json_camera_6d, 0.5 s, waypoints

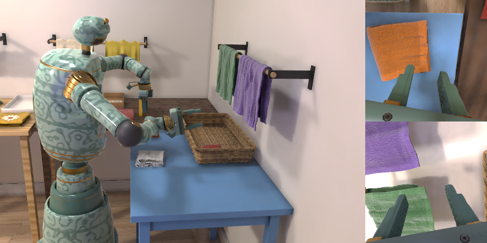R 71 -16 1508, 98 -17 10, 13 93 36, 55. L -210 -69 1938, -2 92 39, 8 -38 92, 35. Base. Camera 715, 4 -94 -33
{"right": {"position": [0.071, -0.016, 1.508], "rotation": [0.150, 0.336, -0.930, 0.126, 0.926, 0.355], "gripper": 0.055}, "left": {"position": [-0.210, -0.069, 1.938], "rotation": [-0.997, -0.050, 0.064, 0.079, -0.384, 0.920], "gripper": 0.035}, "base": [0.000, 0.000, 0.000]}

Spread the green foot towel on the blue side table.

{"right": {"position": [0.071, -0.016, 1.508], "rotation": [0.151, 0.335, -0.930, 0.126, 0.926, 0.355], "gripper": 0.055}, "left": {"position": [-0.196, -0.084, 1.911], "rotation": [-0.940, -0.149, 0.306, 0.340, -0.423, 0.840], "gripper": 0.040}, "base": [0.000, 0.000, 0.000]}
